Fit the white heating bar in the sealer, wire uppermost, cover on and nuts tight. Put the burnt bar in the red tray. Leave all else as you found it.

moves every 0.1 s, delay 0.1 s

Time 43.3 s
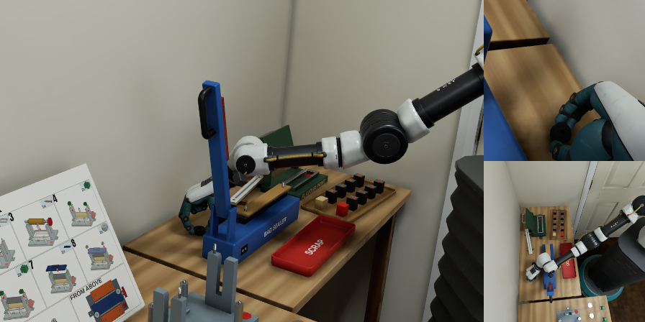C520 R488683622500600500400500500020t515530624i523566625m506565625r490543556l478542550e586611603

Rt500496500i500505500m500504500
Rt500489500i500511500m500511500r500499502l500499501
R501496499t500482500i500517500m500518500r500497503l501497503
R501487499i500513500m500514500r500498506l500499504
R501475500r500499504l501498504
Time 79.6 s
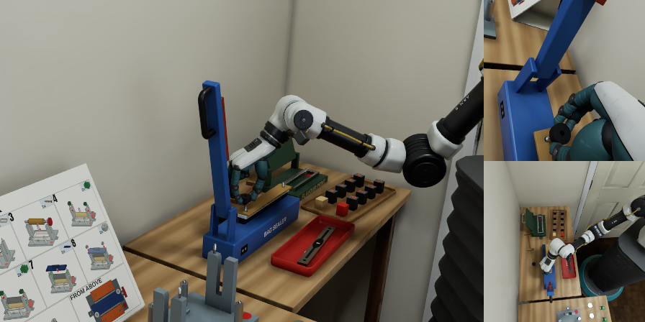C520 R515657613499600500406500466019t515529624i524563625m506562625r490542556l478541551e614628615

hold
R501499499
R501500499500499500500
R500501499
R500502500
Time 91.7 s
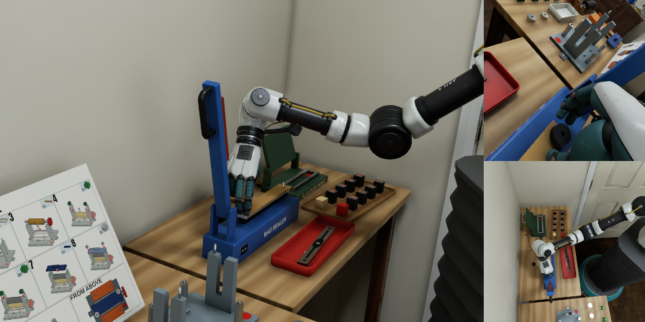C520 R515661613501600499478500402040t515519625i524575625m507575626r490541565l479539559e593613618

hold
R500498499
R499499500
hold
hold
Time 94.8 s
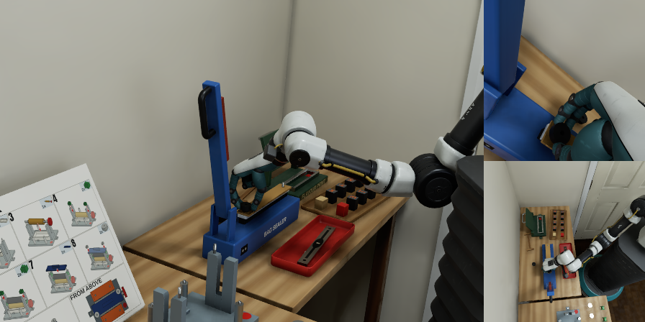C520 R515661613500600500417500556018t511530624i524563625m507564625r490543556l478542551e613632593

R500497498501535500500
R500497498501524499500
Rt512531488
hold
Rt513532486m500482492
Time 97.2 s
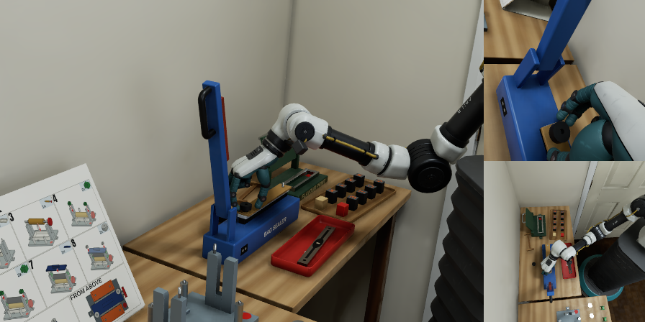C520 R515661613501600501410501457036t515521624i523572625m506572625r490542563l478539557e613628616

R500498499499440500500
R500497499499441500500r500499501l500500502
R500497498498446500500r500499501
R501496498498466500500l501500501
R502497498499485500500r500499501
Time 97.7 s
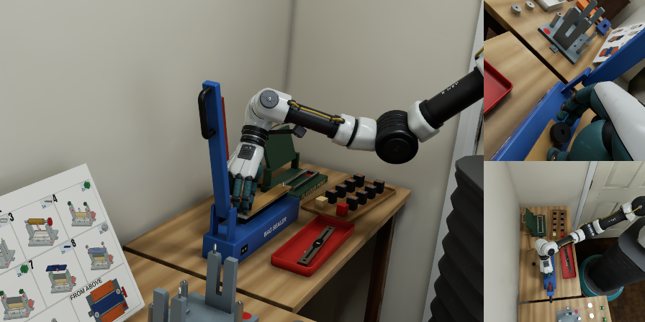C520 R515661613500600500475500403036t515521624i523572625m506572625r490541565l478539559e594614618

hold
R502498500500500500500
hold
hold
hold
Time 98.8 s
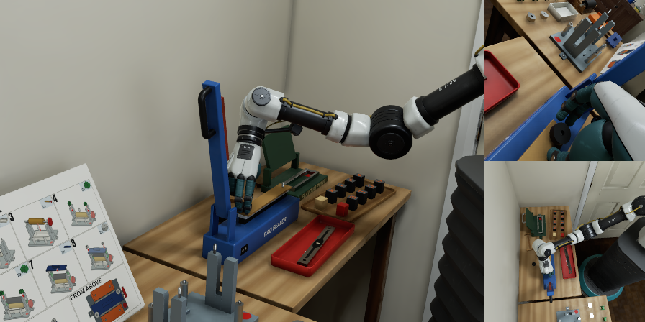C520 R515661613500600500478500403036t515521624i523572625m506572625r490540566l479539559e593613618

Rt500507500i501493500m500493500
R501498499500501500500t500511500i501489500m500488500
R501498499500502500500t500508500i500492500m500492500
Rt501509498i499496499m500497498r500500499l500500499
R502499500501502500500t502523491i498490496m499491494r500500497l500500498
R502499499501502500500t505537482i497483493m499483491l500500497
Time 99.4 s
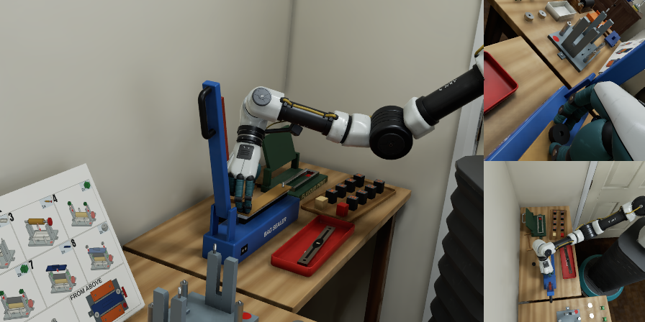C520 R515661613500600500476500403021t515529624i524565625m506565625r490540566l479539559e594614618

R501498499500504500500t505536482i497481493m499482492r500500497
R501497498500508500500t506537482i497479492m500481492r500500497l501501497
R501497498500518501500r500500497
R501498498500528501500m500481491r500500497l501501498
R501498499500535500500i496481493r500500497l500500498
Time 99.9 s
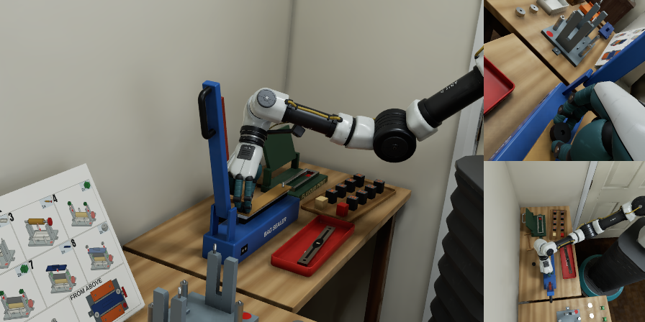C520 R515661613500600500460500408017t512532623i526563625m507564625r490540561l479540555e601619620

R501498499500537500500t509535484i495483494m498482492l500500498
R500498499501537500500t512533485i495485494r500501498l500500498
R500498499501536500500t515530487i496486495m498483493l500501498
R500498500500537500500t516529488i497487495m499484493r499501499
R500498500500537500500t517528488r499501499
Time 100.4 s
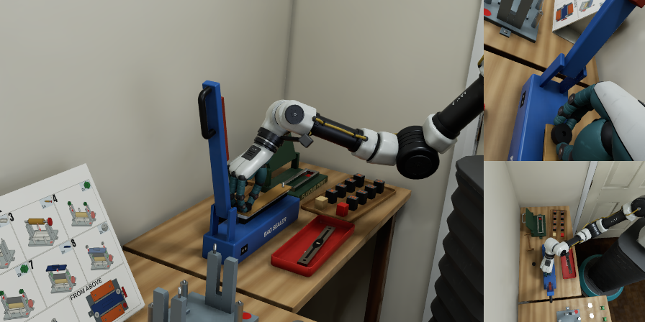C520 R515661612501600500415501447016t507532623i525562625m505564625r491541557l479541552e612627617

R501498500501537500500t517527489i497488495m500486494l500501499
R501498499501537500500i497487495r500501499
R501498498501538500500r500502499
R501498497500538500500t517527489i496485495m500489496
R502498497501537500500t520526489
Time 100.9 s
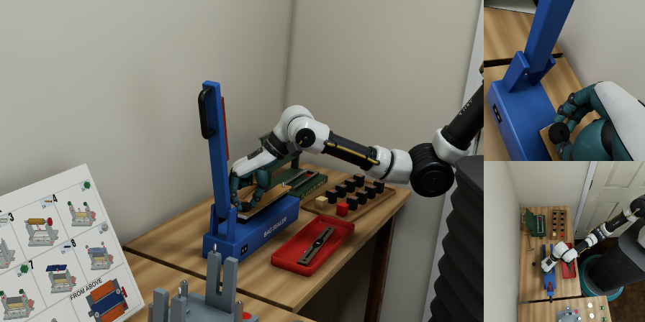C520 R515661613500600500400500505014t506533622i526563625m505562624r490542556l478542551e616632604

R501498497501537499500
R501498495500537499500t521523490i496484494m500493497
R500497493500537500500t510523492i497484495m500492497
R500497492500537500500t510520493i497485495m500495498
R499497491500535500500t510517494i499485496
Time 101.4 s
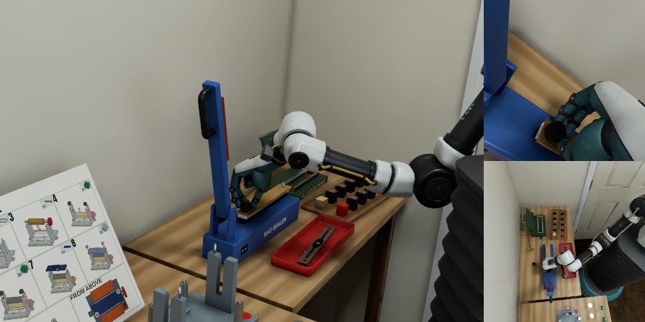C520 R516662614500600501425499566003t505541620i524564625m505554622r490543556l478542551e612632591

R498497492499523499500t511511497i498487497m500498500
Rt512507499i498489497m501499500
R498497493499502500500t512503501i498492498m501500501
Rt512500501i499494498m501501501
Rt512498501i499495498m500502501
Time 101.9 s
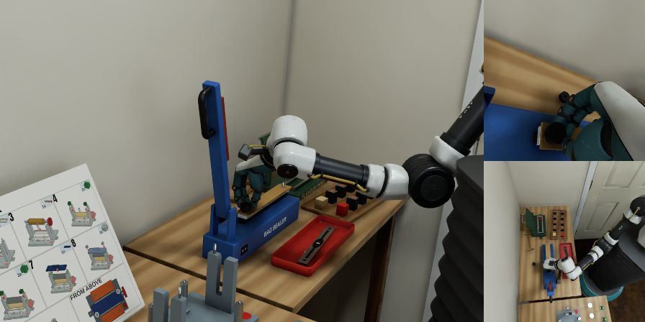C520 R516661614500600501440499580004t503540621i524563626m506555623r490543556l478542551e609630588

Rt512497502i499495499m500503501r500500501l500499501
Rt511497502i499497499m500504501r500499502
R498499493499499499500t510490503i499505500m500511502l500499501
R498499494t509481502i500513499m500518501r500498506l501499504
Rt508481501i500515499m500518500r500499504l501498507
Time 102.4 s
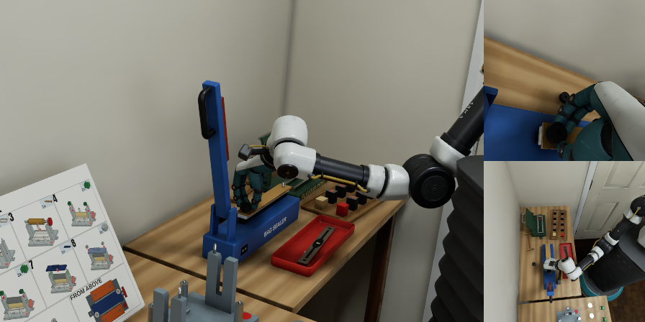C520 R515661613500600501440499580022t510529624i524567626m506565625r490542558l478541552e608630587

Rt502486500r500499503
Ri499505500r500500502
R502494501t500498500m500502500r500500502l500500502
R502486500r500500502
R497482506500494500500r500500502
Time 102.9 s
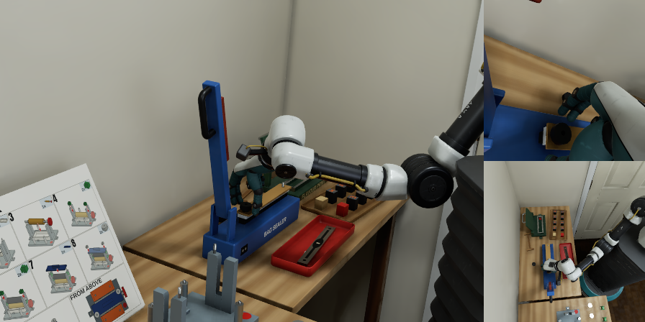C520 R515660612501600500440500580053t515513624i524581625m506581625r490541563l479539559e608629587

R491485518500483500500r500500502
R485491532500472500500
R482496540500466500500
R480498543500463500500
R479498543499462501500
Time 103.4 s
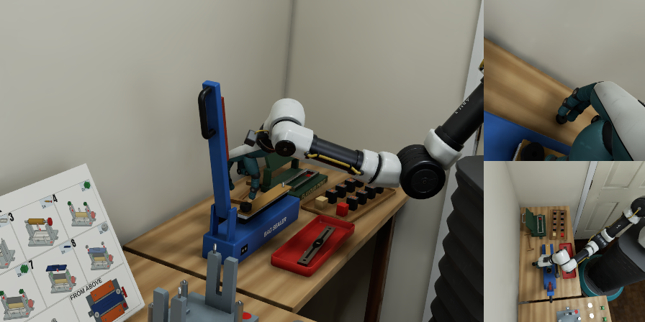C520 R509656625501600500415501552053t515513624i523581625m506581625r490541566l478539559e606627606

R480500540499462501500
R482504536499462501500
R488516526500464501500
R493530515500467501500
R499544504500475501500
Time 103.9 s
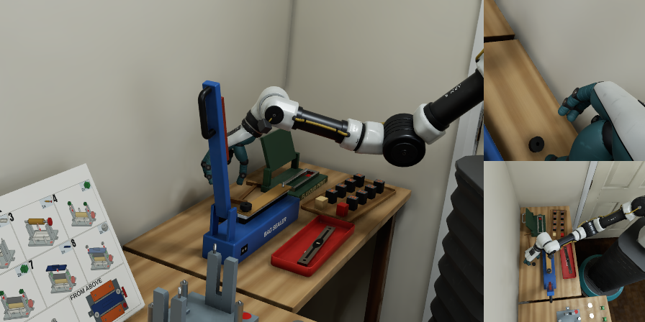C520 R501660643501600500400501492053t515513624i523581625m506581625r490541566l478539559e600616624

R501550500500485501500
R502541498
R502522498
hold
R502498499500500500500
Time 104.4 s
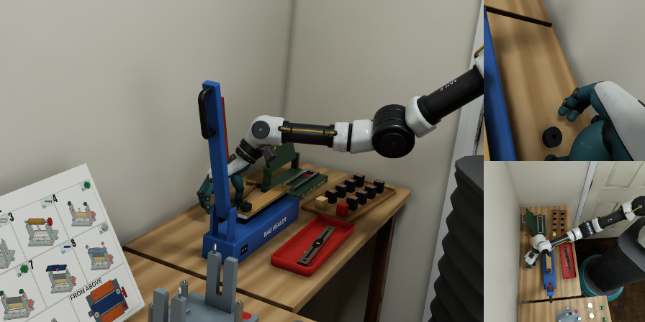C520 R500678643500600500403500474053t515513624i523581625m506581625r490541566l478539559e596614622

hold
hold
R501507499t500506500i500494500m500494500
R501514499t500512500i500488500m500488500
R501514499t500512500i500488500m500488500
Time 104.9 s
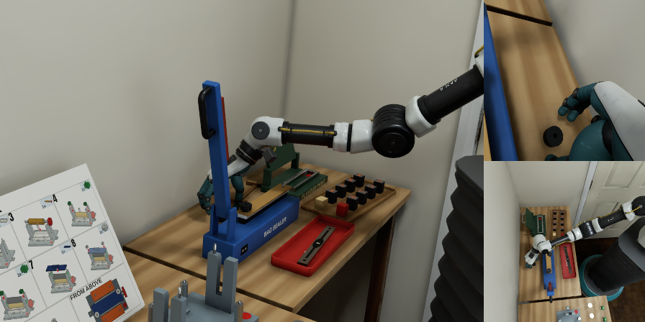C520 R501680644500600500403500474046t515516625i523577625m506578625r490541566l478539559e594613621

R501506500t500511500i500488500m500488500
Rt500505500i500495500m500495500
Rt500504500i500495500m500495500
R502496499t500502499i500498499m500499499
R501494499t501508498i500496499m500497499r500500499l500500498
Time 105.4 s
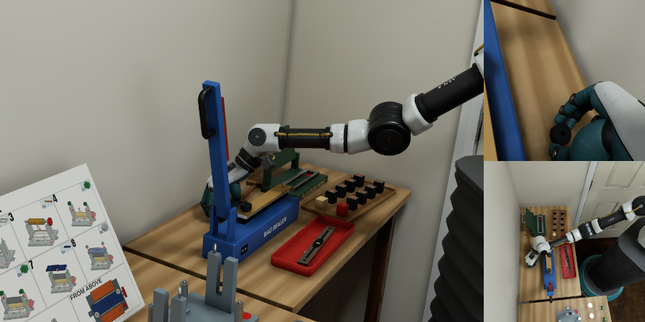C520 R501684644500600500403500474023t515527625i524564626m506565625r490541566l478539559e593612621

R501489499t501513496i499495498m500495498r500500497l501500497
R501482499
R502468499t501512497i499493498m500494498r500500497l501501497
R502454499m500493498r500500497
R502443500l500500498
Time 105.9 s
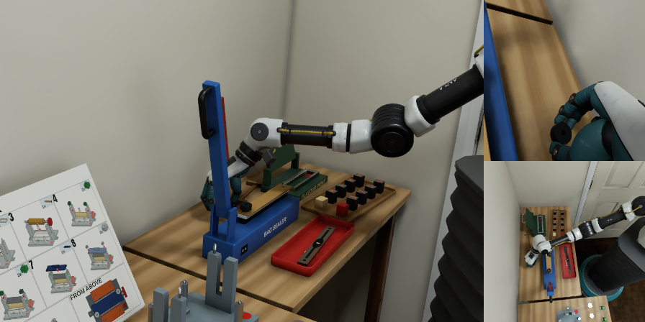C520 R500675644500600500403500474020t515529624i524564625m506565625r490541562l479540556e598615624

R506444501t501514496i499492498m500492497r500500497l500500498
R520459505t501516495l500500498
R535475511r500501497l500501498
R549490516t502516495m499492497l500501498
R556495517
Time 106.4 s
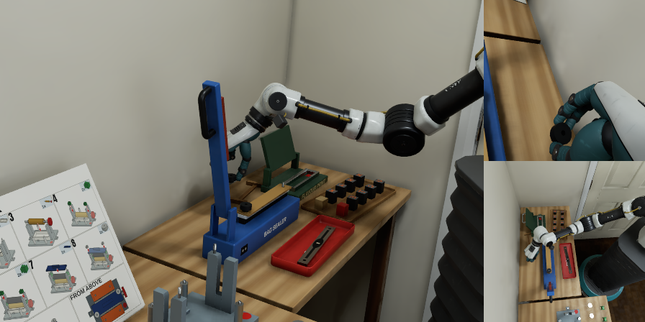C520 R509656646500600501403500474019t515529624i524563625m507564625r490541558l479540552e612616637

R558499517r499501499l500501499
R555499516
R548501514
R538503510i498492498r500501499
R522504505
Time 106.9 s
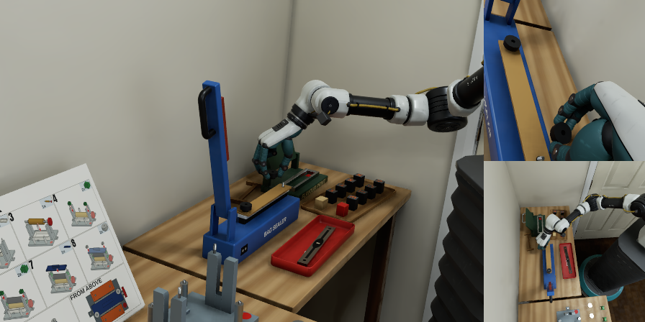C520 R535656653500600501404500474019t515529624i524563625m506564625r490542557l478542551e639601661

R509502501
hold
hold
hold
R500498500
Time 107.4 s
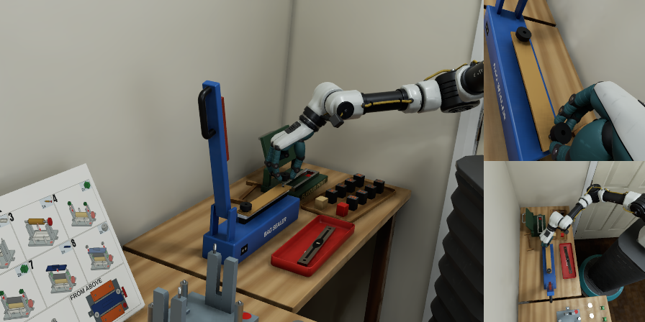C520 R539657654500600500404500474019t515529624i523564626m506564625r490543556l478542551e641598663

R500499499
R499501499500501500500
R499502498t500515496i499491497
R499501499
R500500499
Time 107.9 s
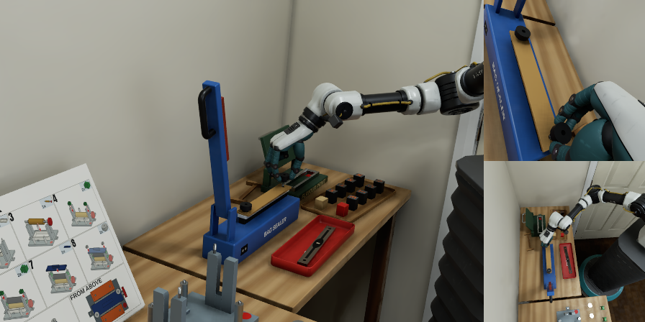C520 R538658654500600500403500475019t515529624i524563625m506564625r490543556l478542551e641600662

R500501499
R500502499
R500502499
R500502499
hold
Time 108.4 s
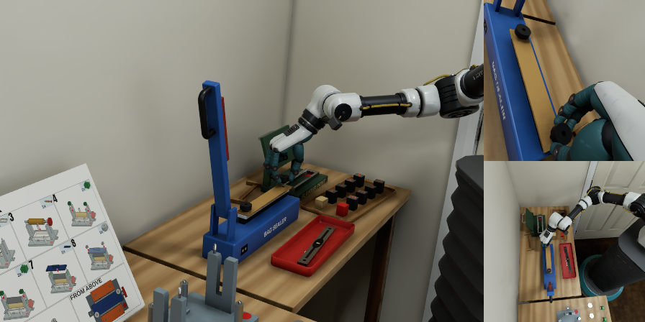C520 R538659654500600500403500475019t514529624i524563625m506564625r490543556l478542551e641601661

hold
hold
R501500499
R500502499t502516496i499493498
R500502499500503500500
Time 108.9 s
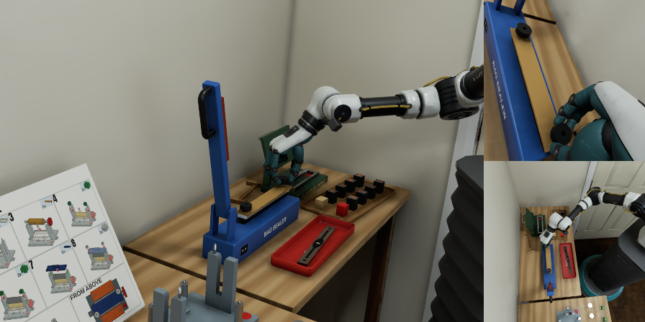C520 R538660654500600500403500475019t514529624i524563625m506564625r490543556l478542551e641602661

R500501499500508500500
R501499499500520500500
R500500499501532500500
R500500499501540500500t502514496m500493497
R500499499500548500500t502513496i498493498
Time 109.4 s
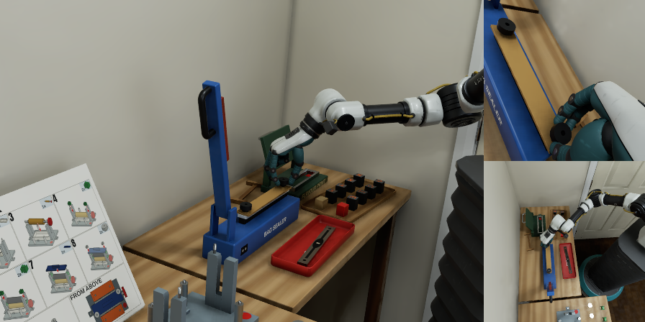C520 R538661654500600500400500505019t515529624i524563625m506564625r490543556l478542551e643611654

R500500499500555500500
R500499498500545500500
R500499498501524500500
Rt502516496i499492498m500492497
hold
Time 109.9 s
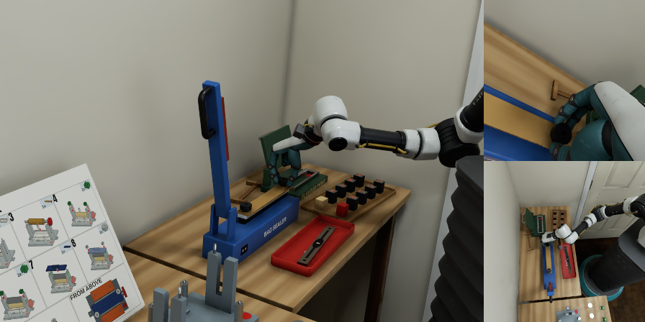C520 R538661653500600500422500563019t514529624i523563625m506564625r490543556l478542551e638624639

hold
R501498499t502510497i499495498m500495498
R501497499t500502499i500499499m500499499
Rt500498500i500501500m500501500
Rt500496500i500503500m500503500
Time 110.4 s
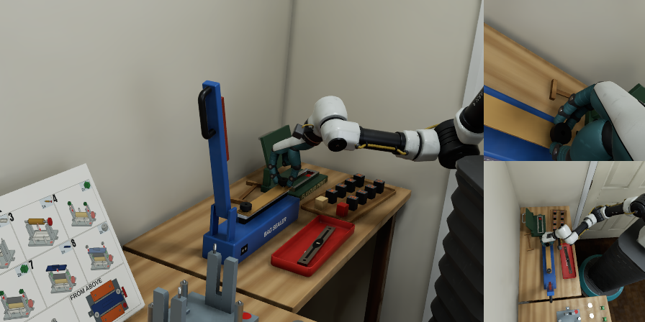C520 R538661654500600500422500563022t515528624i524564625m506565625r490543556l478542551e638624639

Rt500494500i499507500m500506500r500500501l500500501
R498497499t500492500i499511500m500510500r500499502
R485498499i500508500m500507500r500498506l501498505
R472499500i500503500m500503500r500499504l500499503
R470499508l501498506
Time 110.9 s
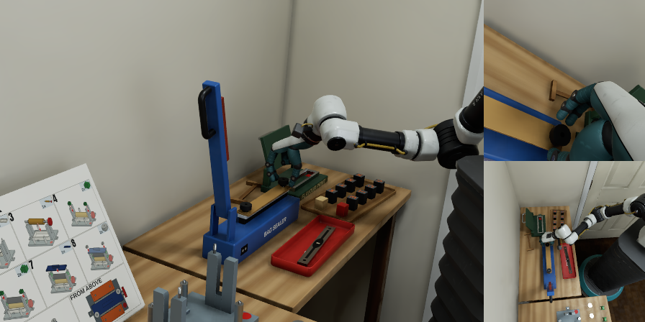C520 R535660654500600500422500563041t514519624i524575625m506575625r490541560l478540554e633625635

R477499517t501504500r500500502
R494499524t500508500
R510499525t497509499r500500502l500500502
R524500515t494506499r500500502
R529500500500500500500t493500500r500500502
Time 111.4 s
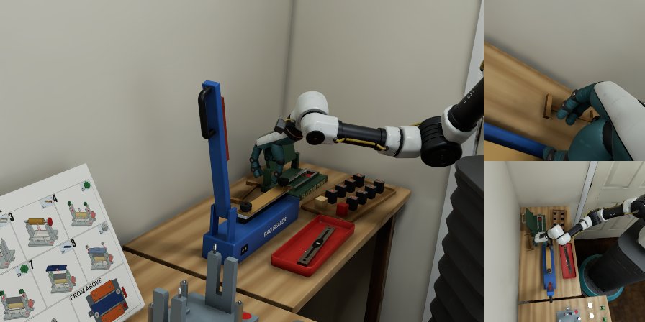C520 R530660662500600500422500563035t519524624i524574625m506575625r490541563l479539559e631621641

R522499482t494496500
R509499473t497493501r500499501
R490498475t500494501r500499501
R477499484t504495501
R473499500t507499501
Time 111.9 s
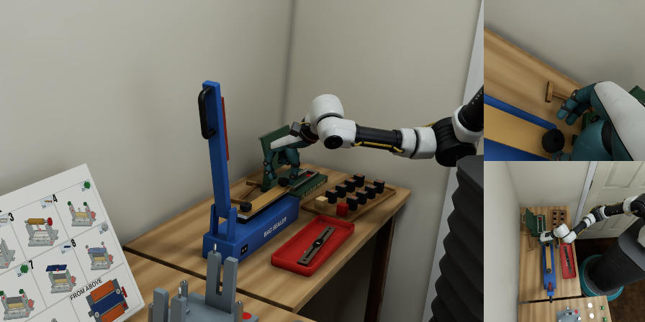C520 R535661655500600500422500563044t507516624i524574625m506574625r490540566l478539560e632625636

R478499515t509506500
R492499525t505511500
R508499526t500513499
R523499515t495510499
R529499500t492503499
